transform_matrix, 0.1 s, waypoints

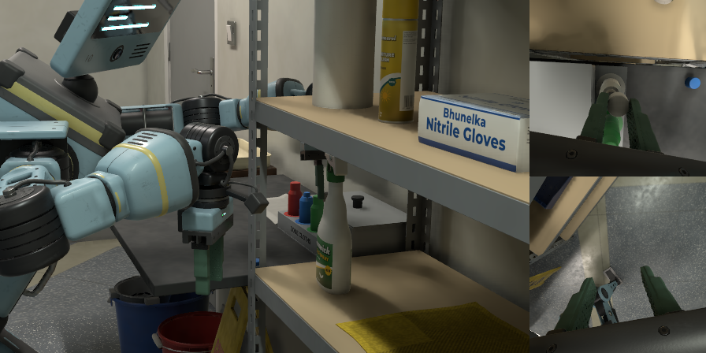R 342 -428 135, 1 -1 -100, -42 -91 0, 55. L 658 43 144, -1 -23 -97, -100 0 1, 24. Base. Camera 197 -1641 576, 18 96 -22, 98 -19 1
right matrix: 0.906 -0.422 0.006 0.342 -0.422 -0.906 -0.006 -0.428 0.008 0.003 -1.000 0.135; gripper: 0.055
left matrix: -0.001 -1.000 -0.006 0.658 -0.973 0.003 -0.231 0.043 0.231 0.006 -0.973 0.144; gripper: 0.024
base: 0.000 0.000 0.000

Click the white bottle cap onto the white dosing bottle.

right matrix: 0.906 -0.422 0.007 0.343 -0.422 -0.906 -0.006 -0.428 0.008 0.002 -1.000 0.135
left matrix: 0.003 -1.000 0.002 0.665 -0.972 -0.003 -0.237 0.041 0.237 -0.001 -0.972 0.140; gripper: 0.002
